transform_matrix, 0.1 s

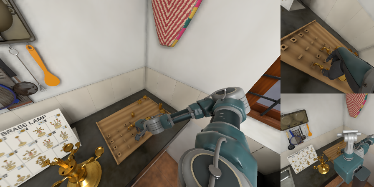R 384 -280 92, 0 1 -100, 100 -1 0, 17, tips 15 25 124, 15 69 125, 6 44 74, -10 40 66, -21 39 59. Base. Head -40 38. Camera 118 -61 702, 60 -50 -62, -64 -77 0
matrix: 0.013 1.000 0.002 0.384 1.000 -0.013 0.007 -0.280 0.007 0.002 -1.000 0.092; gripper: 0.017; thumb: 0.015 0.025 0.124; index: 0.015 0.069 0.125; middle: 0.006 0.044 0.074; ring: -0.010 0.040 0.066; little: -0.021 0.039 0.059
base: 0.000 0.000 0.000
head: -0.697 0.661

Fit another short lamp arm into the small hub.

matrix: 0.022 1.000 0.001 0.383 1.000 -0.022 0.008 -0.281 0.008 0.000 -1.000 0.084
